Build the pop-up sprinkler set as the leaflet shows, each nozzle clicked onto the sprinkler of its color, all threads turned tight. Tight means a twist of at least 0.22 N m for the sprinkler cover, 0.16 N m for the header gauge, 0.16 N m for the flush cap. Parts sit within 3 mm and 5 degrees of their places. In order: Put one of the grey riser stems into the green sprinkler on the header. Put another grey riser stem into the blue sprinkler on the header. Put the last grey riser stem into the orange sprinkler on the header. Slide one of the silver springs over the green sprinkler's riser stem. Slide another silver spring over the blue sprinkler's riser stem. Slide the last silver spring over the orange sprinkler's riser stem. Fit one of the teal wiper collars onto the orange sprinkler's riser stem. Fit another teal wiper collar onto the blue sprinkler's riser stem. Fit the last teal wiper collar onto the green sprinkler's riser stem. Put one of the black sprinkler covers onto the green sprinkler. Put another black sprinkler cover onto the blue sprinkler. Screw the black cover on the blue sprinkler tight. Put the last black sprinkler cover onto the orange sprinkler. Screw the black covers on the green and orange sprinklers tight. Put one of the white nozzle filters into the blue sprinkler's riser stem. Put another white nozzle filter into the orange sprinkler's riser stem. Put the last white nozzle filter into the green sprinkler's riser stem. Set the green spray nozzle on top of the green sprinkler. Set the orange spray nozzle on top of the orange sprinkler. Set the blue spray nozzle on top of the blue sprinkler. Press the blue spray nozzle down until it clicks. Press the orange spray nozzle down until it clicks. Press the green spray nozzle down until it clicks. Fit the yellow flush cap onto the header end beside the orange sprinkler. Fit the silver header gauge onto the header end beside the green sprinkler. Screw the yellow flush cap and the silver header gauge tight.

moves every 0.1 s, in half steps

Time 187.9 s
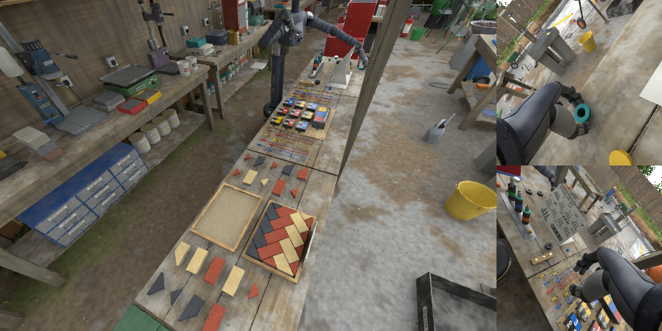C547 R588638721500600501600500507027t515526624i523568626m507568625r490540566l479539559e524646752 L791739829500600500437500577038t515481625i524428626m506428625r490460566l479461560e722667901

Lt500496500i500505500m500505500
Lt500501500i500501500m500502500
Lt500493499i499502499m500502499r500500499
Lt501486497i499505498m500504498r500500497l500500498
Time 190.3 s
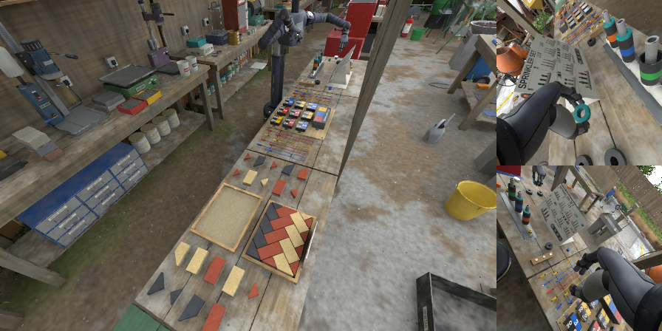C547 R588638721500600501600500507027t515526624i523568626m507568625r490540566l479539559e524646752 L731699857501600500532500595033t515479624i524430625m506430625r490458556l478458551e713645951

L415456514499538502500
L412458511500538500500t503484496r500499500
L411458508502536501500
L412460506501536503500
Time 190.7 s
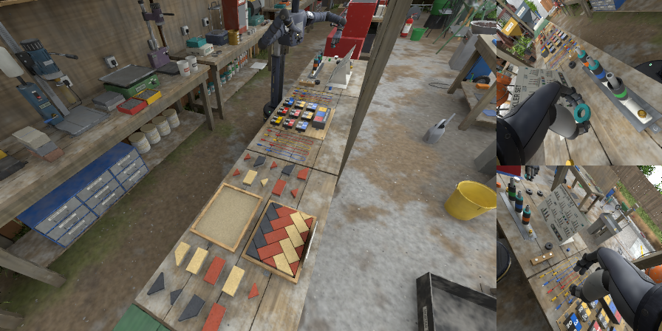C547 R588638721500600501600500507027t515526624i523568626m507568625r490540566l479539559e524646752 L712690859501600500557499582033t516479624i524430625m506430625r490457556l478458551e711643954

L413462507499536502500
L419470505499534502500
L428480505502530501500t501484497
L443496505502524501500e509498489
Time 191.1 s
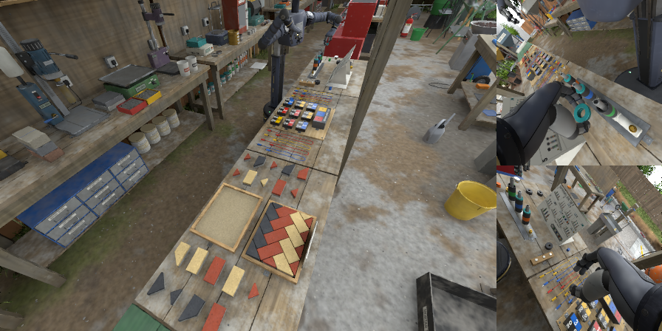C547 R588638721500600501600500507027t515526624i523568626m507568625r490540566l479539559e524646752 L695684860501600500575499566033t516479624i524430625m506430625r490457556l478458551e713643952

L462508502499518502500
L480508500499510502500
hold
L499502502
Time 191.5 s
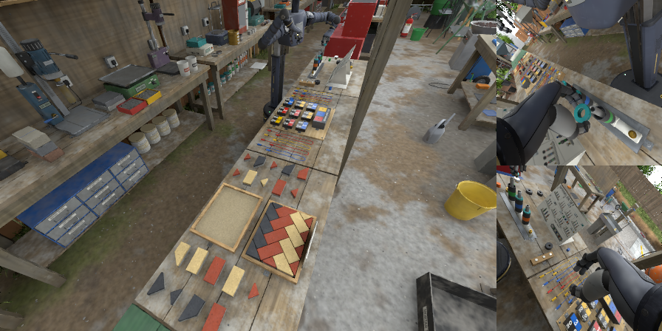C547 R588638721500600501600500507027t515526624i523568626m507568625r490540566l479539559e524646752 L691685860500600500579500561033t516479624i524430625m506430625r490457556l478458551e714643951

hold
hold
L489506504
L479512508t500484496
